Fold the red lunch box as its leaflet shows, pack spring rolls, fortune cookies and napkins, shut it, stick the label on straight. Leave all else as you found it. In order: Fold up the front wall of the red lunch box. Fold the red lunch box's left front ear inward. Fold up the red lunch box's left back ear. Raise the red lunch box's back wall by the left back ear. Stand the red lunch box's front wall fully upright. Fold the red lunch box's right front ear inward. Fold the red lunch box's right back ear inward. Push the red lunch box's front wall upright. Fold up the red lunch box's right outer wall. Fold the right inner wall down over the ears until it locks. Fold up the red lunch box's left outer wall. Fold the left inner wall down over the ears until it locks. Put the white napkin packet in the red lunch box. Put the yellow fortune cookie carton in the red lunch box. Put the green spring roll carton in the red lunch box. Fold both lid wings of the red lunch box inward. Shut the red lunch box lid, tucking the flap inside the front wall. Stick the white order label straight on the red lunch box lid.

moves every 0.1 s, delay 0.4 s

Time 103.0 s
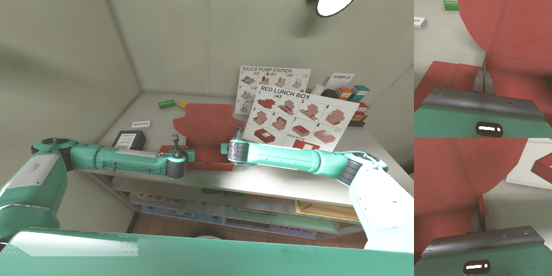C547 R534639364506573568600497495010e620596304 L475638362503554584600500497002e383589314 E503547

hold
hold
hold
hold
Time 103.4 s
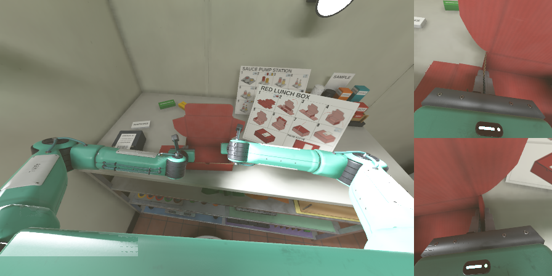C547 R534639364506573568600497495009e620596304 L475638362503554584600499497002e382589314 E503547

hold
hold
hold
R496505500
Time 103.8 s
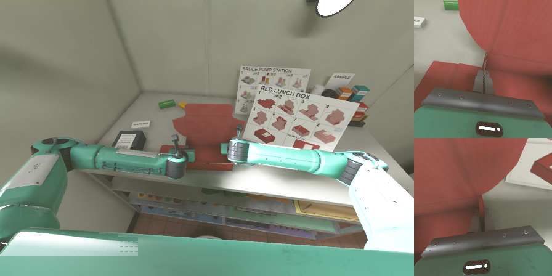C547 R534639364506573568600497495009e619596304 L475638362503554584600500497002e382589314 E503547

R496511500
R496516500
R496521500
R497526500
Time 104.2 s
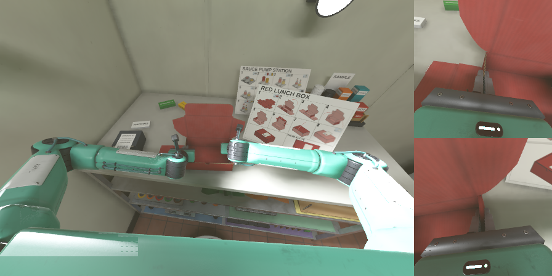C547 R534639364506573568600497495009e619596304 L475638362502554584600500497002e382589314 E503547

R497529500
R497530499
R496532499
R496531500
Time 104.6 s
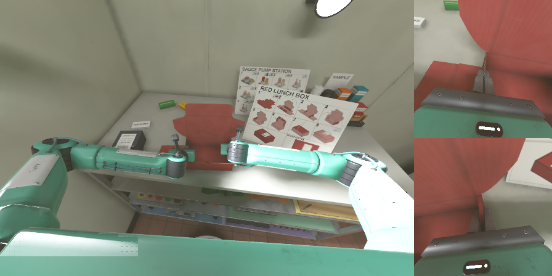C547 R534641365505572570600498495009e619597304 L475638363502554584600500497002e382590315 E503547

R499501502500500500500 L499502502500500500500
R499500503501500500500
hold
L500502498
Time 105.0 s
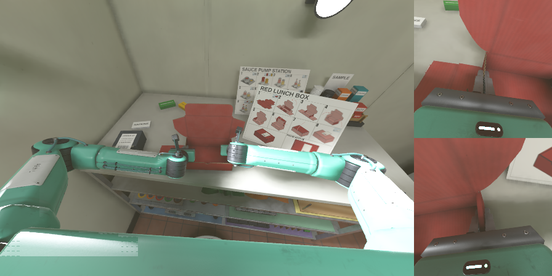C547 R534643365505574567600498494010e619598305 L475638364502554584600500497002e383590316 E503547

hold
R500500499503501499525
R500504498
R499509498504501498500
